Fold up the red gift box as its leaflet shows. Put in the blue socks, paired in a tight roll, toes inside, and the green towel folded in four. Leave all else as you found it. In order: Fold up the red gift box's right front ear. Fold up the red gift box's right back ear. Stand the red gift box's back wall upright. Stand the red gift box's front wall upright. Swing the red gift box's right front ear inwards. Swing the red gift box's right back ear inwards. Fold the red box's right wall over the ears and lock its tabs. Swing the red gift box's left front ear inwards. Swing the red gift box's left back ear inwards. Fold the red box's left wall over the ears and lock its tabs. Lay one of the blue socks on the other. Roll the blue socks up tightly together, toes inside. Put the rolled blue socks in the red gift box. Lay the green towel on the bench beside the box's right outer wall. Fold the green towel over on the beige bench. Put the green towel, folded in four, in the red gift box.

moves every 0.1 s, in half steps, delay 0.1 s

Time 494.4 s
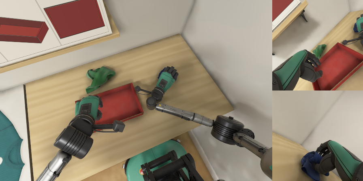C567 R542658343543559569531419550031t515524624i521570625m504570625r488570622l472572609e591636263 L461624280498600508519508402018t515470624i521437625m504437625r487436622l472434609e423587179

R498496496499500502500t501512498i499498499
R497496495497498503500t501508499m500498500
R494496489493500505500t500504499r500499500l500499500
R490492484489500506500t500499500r500498500l500498500
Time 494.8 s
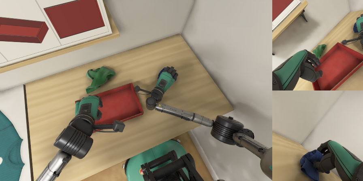C567 R542658343542560568532420551019t516535623i520569624m504568624r488567622l472569609e591636263 L461624280498600508519508402018t515470624i521437625m504437625r487436622l472434609e423587179

R489492479488500508500
R490492481488500508500t500497501i501501500
R487492481488502508500t500497501i501501501
R489490482488502508500
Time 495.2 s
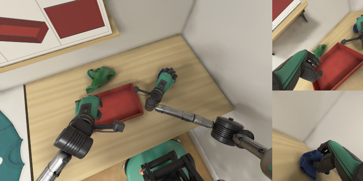C567 R540656339539567563536426557020t516533623i521569624m504568625r488565622l472567609e591637262 L461624280498600508519508402018t515470624i521437625m504437625r487436622l472434609e423587179

R489490482488500508500t499498500
R490490484489500506500t499499500r500499500l500499500
R494492489492500503500
hold
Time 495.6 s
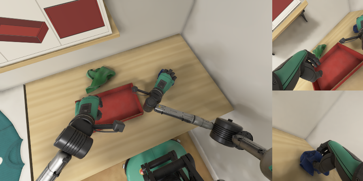C567 R537655335536574557540433563024t515530624i521570625m504568625r488565622l472567609e590637261 L461624280498600508519508402018t515470624i521437625m504437625r487436622l472434609e423587179

Rt500500501
Ri500501500
hold
Ri499500500r500499500l500499500
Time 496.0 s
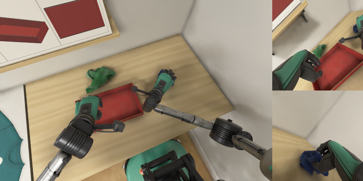C567 R537654335535576555540434564025t515529625i521571625m504568625r488564622l472566609e590637261 L461624280498600508519508402018t515470624i521437625m504437625r487436622l472434609e423587179

R500494500497500503500t500497500i500502500m500502501r500503500l500502501
R500488503491502508500t500488500i500508500m500510501r499512501l500509501
R500478503484502512500t500481500i500514500m500517500r500519500l499519501
R500472503478502516500t500482500i500513500m500516500r500514500l499519499
R503472503476504516500r500512499l501512499e495492512
